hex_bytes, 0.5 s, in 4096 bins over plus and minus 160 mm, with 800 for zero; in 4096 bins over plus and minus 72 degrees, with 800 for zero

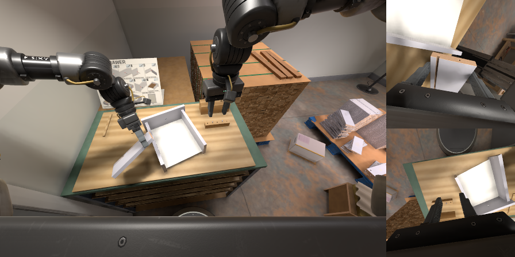R 87 326 330, 0 100 0, -97 0 -22, 42. L -204 445 289, 31 86 -42, 44 -52 -73, 90. Base. Head 0 52. Camera 1514, 0 79 61, 100 0 0

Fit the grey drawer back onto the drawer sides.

8008008008008008009F5DF398B79D589A086C2461800800800800800
